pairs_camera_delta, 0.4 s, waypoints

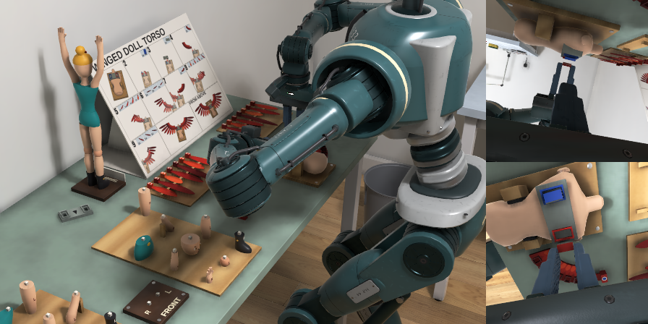R 124 -81 1779, 0 85 52, -88 -25 41, 19. L 55 -44 1653, 46 -12 88, -87 -25 42, 0. Base. Camera 909, 1 -86 -50

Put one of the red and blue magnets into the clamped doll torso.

R: position x=-5 y=+8 z=-5 grip=-3 | L: grip=+1 | base forward=+0 left=+0 turn_left=+0.0
